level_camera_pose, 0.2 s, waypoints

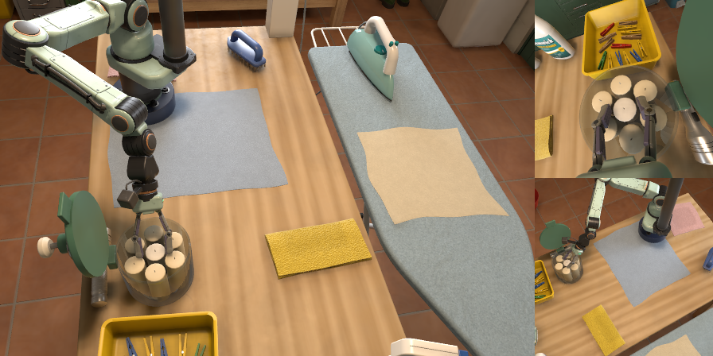R -152 742 380, 14 74 -65, -98 2 -19, 42. Camera 1741, 7 80 60, 100 -9 0
R462685345514574435402502481042

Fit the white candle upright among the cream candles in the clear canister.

R462684345513575435402500481050
